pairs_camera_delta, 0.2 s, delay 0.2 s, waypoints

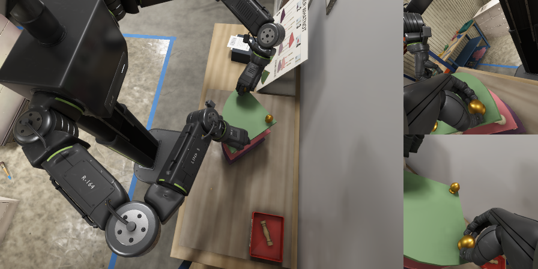R 117 22 702, 9 33 94, 99 9 -13, 19, tips 11 22 104, 20 53 105, 5 55 104, -8 35 48, -18 35 43. L 156 -170 766, 8 34 94, 60 -77 23, 19, tips 13 -21 104, 20 -54 106, 5 -53 105, -8 -35 48, -18 -35 43. Base. Camera 941, -8 -34 -94

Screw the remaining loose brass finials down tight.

R: position x=-4 y=+2 z=+0 rotation rx=-4.5 ry=-15.2 rz=-42.0 grip=+4 thumb thumb_x=-1 thumb_y=-2 thumb_z=+0 index index_x=+0 index_y=+3 index_z=+0 middle middle_x=+0 middle_y=+3 middle_z=+0 ring ring_x=+0 ring_y=-1 ring_z=+1 little little_x=+0 little_y=-1 little_z=+1 | L: position x=+0 y=-4 z=+1 rotation rx=-3.1 ry=-15.0 rz=-42.5 grip=+5 thumb thumb_x=+1 thumb_y=+2 thumb_z=+0 index index_x=+0 index_y=-3 index_z=+0 middle middle_x=+0 middle_y=-3 middle_z=+0 ring ring_x=+0 ring_y=+1 ring_z=+1 little little_x=+0 little_y=+1 little_z=+0 | base forward=+0 left=+0 turn_left=+0.0
